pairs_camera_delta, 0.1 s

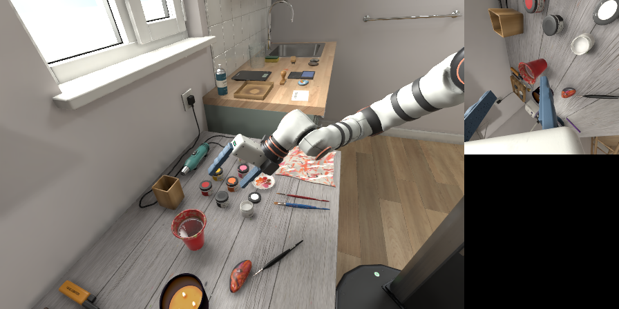R 29 77 594, -60 69 42, 78 37 50, 96. Camera 1345, -9 -79 -60

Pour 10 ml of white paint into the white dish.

position x=+13 y=+13 z=+27 rotation rx=+15.5 ry=-13.9 rz=-4.8
